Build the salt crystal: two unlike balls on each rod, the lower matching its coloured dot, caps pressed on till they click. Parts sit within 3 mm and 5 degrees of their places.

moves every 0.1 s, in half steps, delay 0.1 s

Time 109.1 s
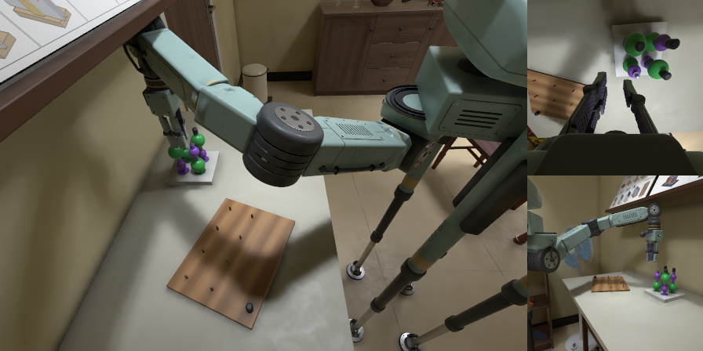C546 R444599377499600500511500599027e508557315

R551526398
R551528400
R551530400
R551530400
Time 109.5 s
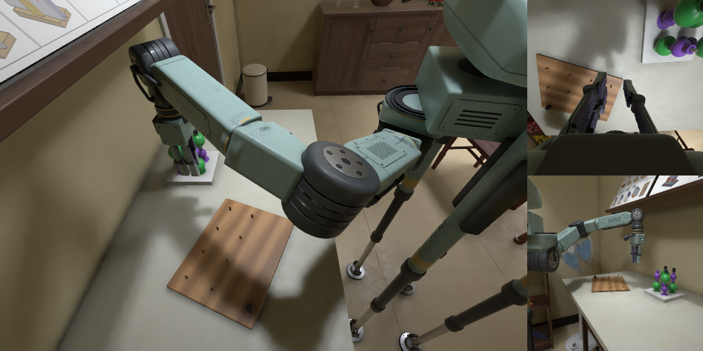C546 R455605355499600500511500599027e522561297

R551530398
R551528398
R551528398
R551528402
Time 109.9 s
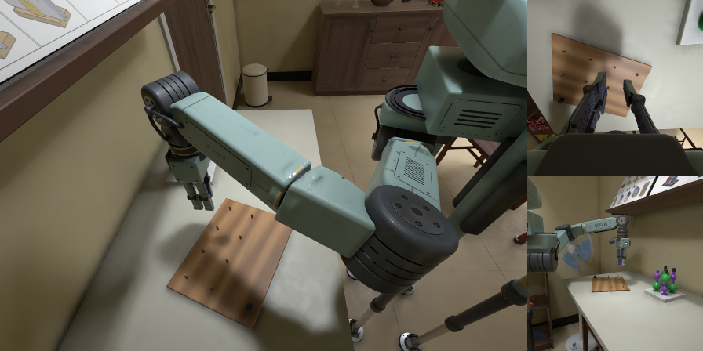C546 R466611334499600500511500599027e539567284

R551530400
R549528400e584520466
R551528400
R551532400
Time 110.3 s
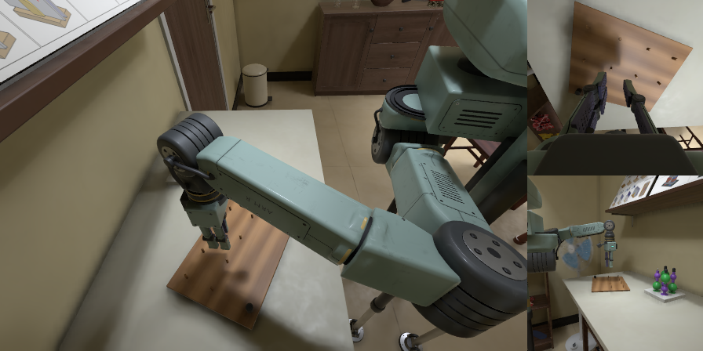C546 R476617313499600500511500599027e558572276

R550540404
R542548417
R538556426
R527550446
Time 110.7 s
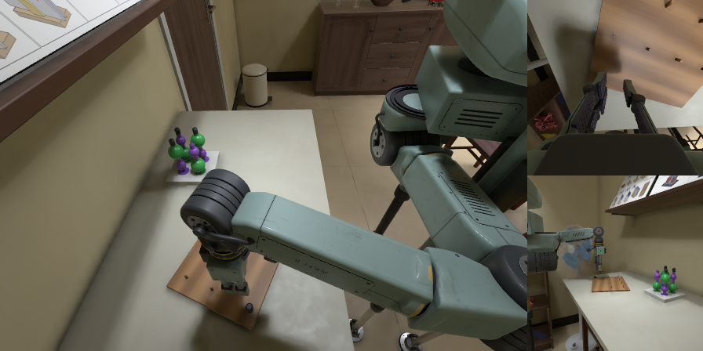C546 R486627294500600500511500599027e572580273

R517536467
R508520483
R503510495
R500502500
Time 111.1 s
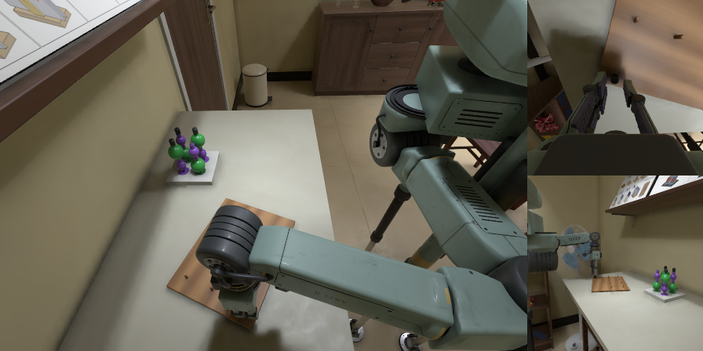C546 R488632290500600500511500599027e576583272

hold
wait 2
R500506500
R498514500
R498524500
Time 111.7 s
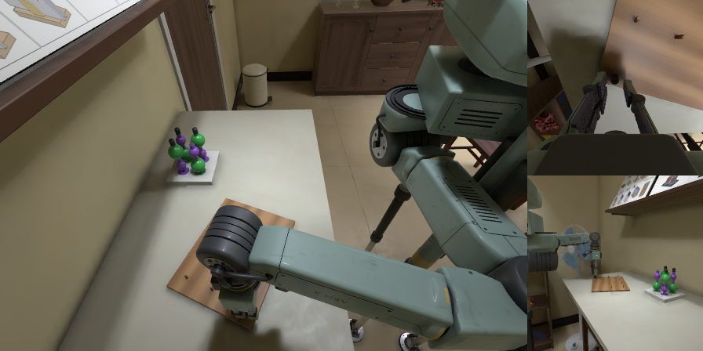C546 R488633290500600500511500599027e576583272

R498528500
R498526500
R500518500
R500508500
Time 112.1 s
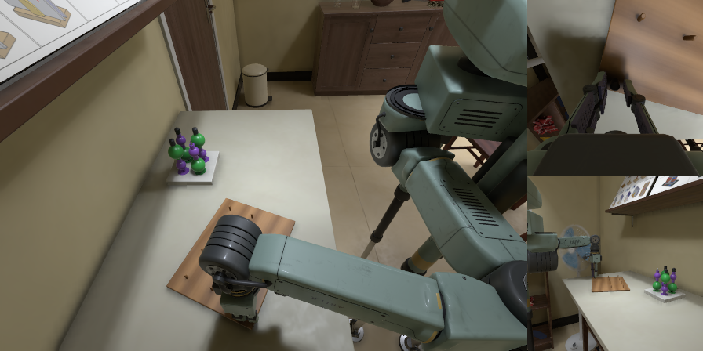C546 R487638289500600500511500599027e576586272

R500504500
hold
hold
R500500500500500500480
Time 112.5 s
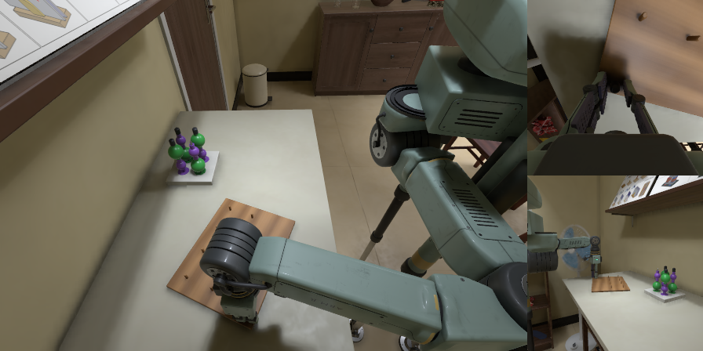C546 R487639290500600500511500599027e576586272

hold
hold
hold
hold
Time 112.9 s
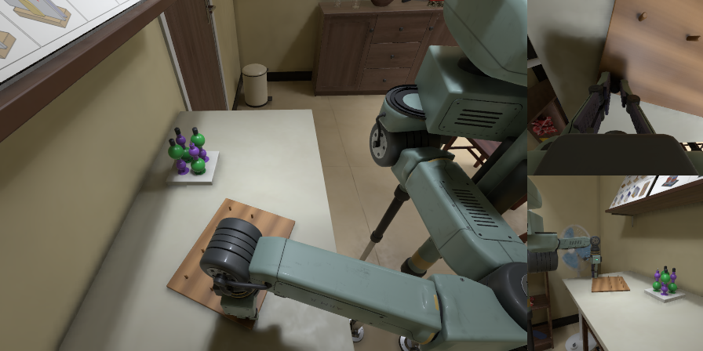C546 R487639290500600500511500599015e576586272

hold
hold
hold
R500498500
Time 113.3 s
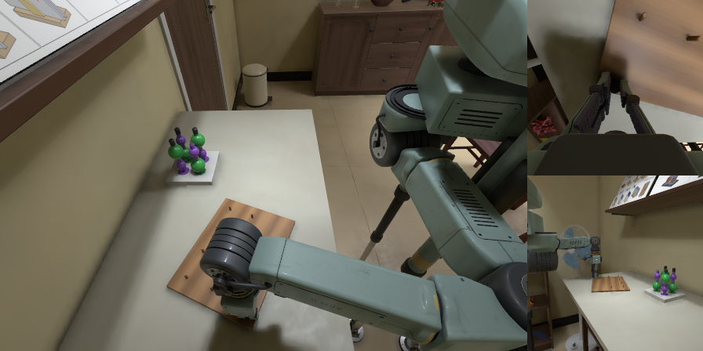C546 R487639290500600500511500599014e576586272

R500488500
R500476502
R493462515
R485452532
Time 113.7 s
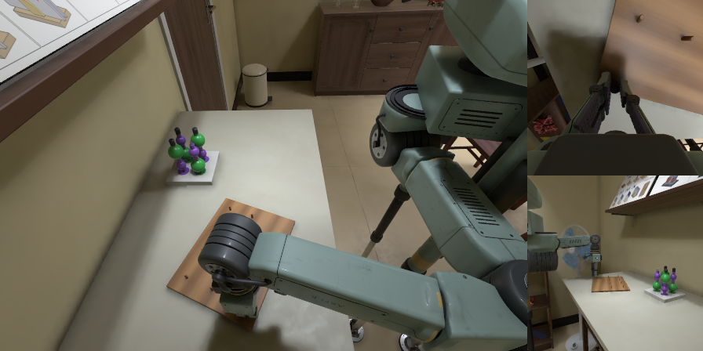C546 R487634291500600500511500599014e575584272

R477456554
R468464575
R462470588
R459472592
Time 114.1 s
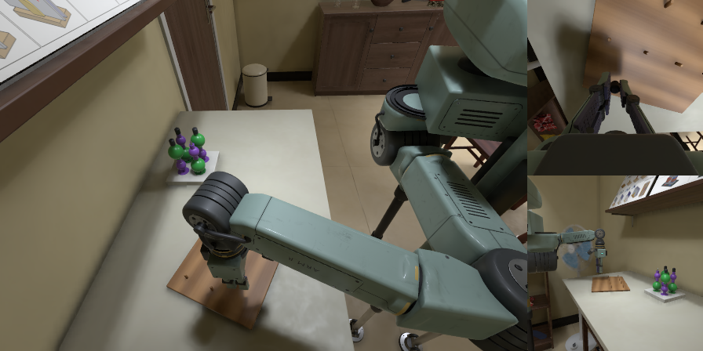C546 R481626305500600499511501599014e564578274

R458470596
R458470596
R458470594
R459470592
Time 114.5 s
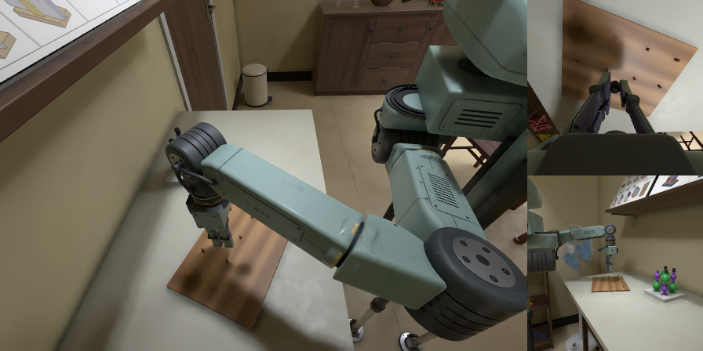C546 R472620325500600499511501599014e548572279

R456470595
R458470594
R459470592
R458470596
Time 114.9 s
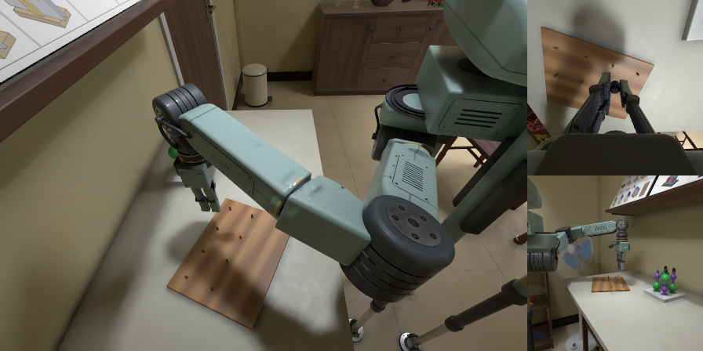C546 R463613346500600500511500599014e531567288

R458472594
R459470592
R458470594
R458472594
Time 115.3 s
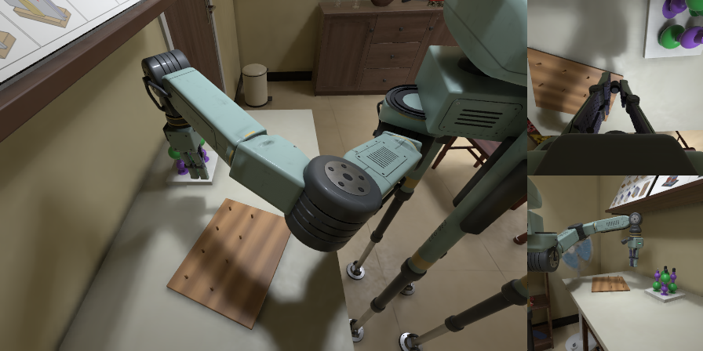C546 R454607365501600500511500599014e516562302

R458474596
R459480592e449480579
R462490586
R469500573
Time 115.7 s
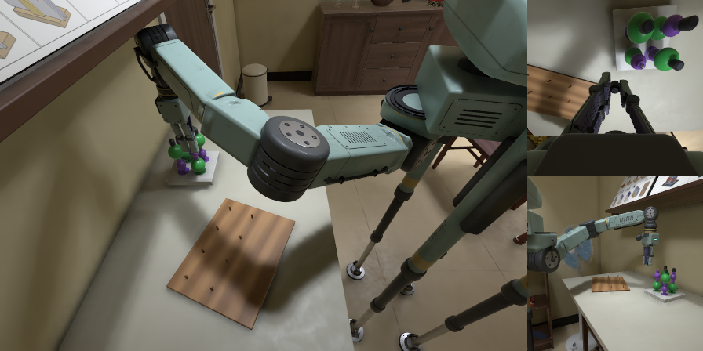C546 R446602385501600500511500599014e505559319

R477506552
R486506530
R493504515
hold
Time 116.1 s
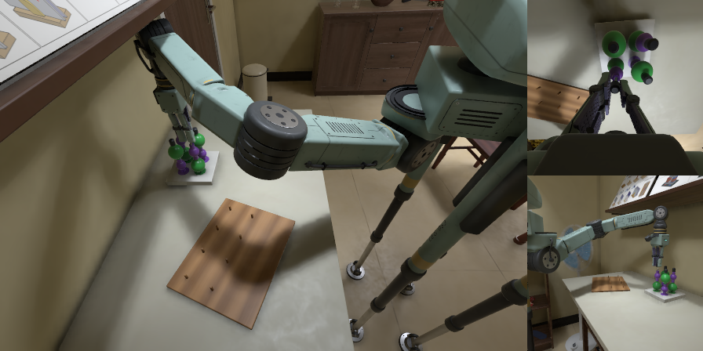C546 R443603393500600500511500599014e501559326

hold
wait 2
R500506500
R498510498
R498516498
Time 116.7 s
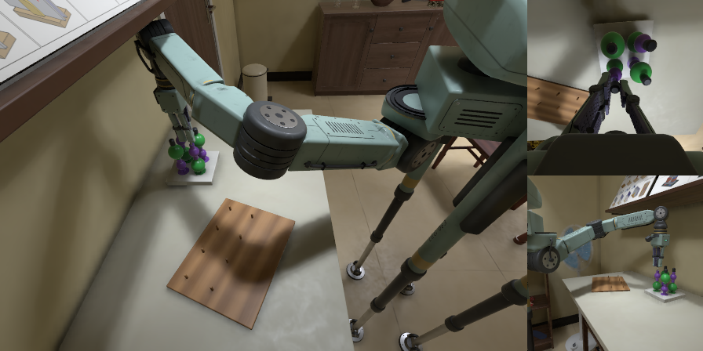C546 R442604393500600500511500599014e501560326

R500518500
R502518500
R500516500
R500514500
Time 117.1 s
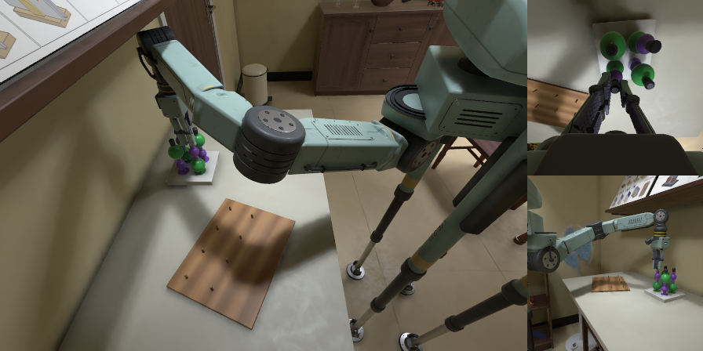C546 R442608393500600500511500599014e500562325

R500514500
hold
hold
hold
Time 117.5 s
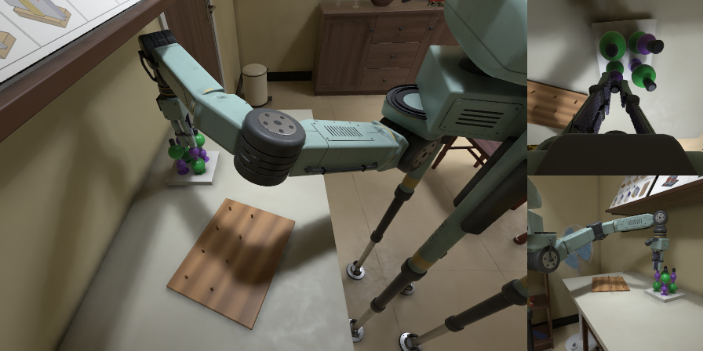C546 R442608393500600500511500599013e500562325

R500504498
R500496498
hold
hold
R500496500500500500532
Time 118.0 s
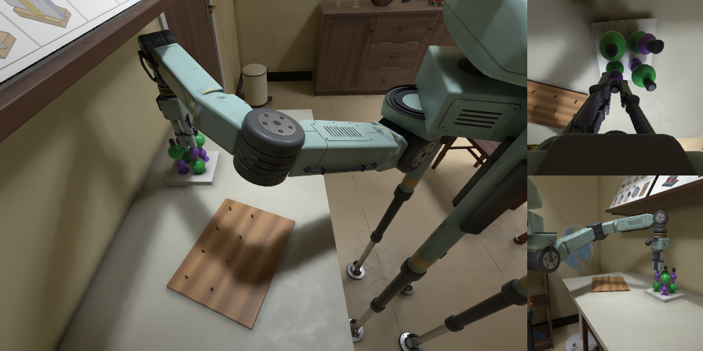C546 R442608393500600500511500599013e500562325

hold
hold
R500498500
hold
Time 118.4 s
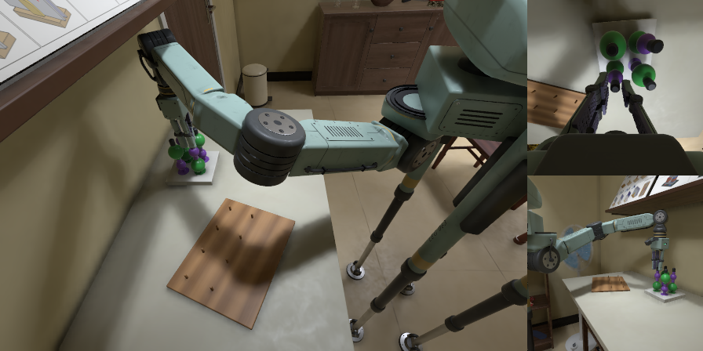C546 R442608393500600500511500599030e500562325

hold
hold
hold
hold
R500492500
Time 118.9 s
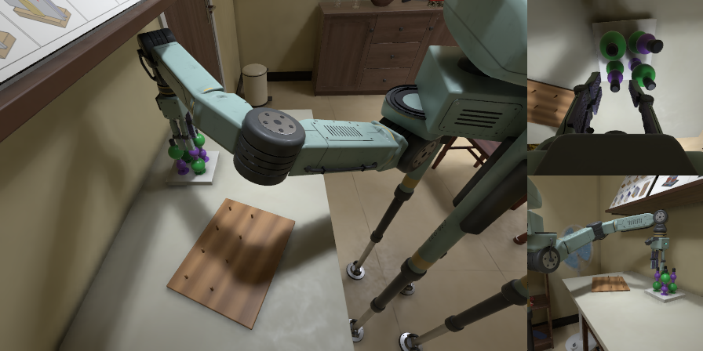C546 R442608393500600500511500599046e500562325

R502478500
R508460500
R521448498
R543462499
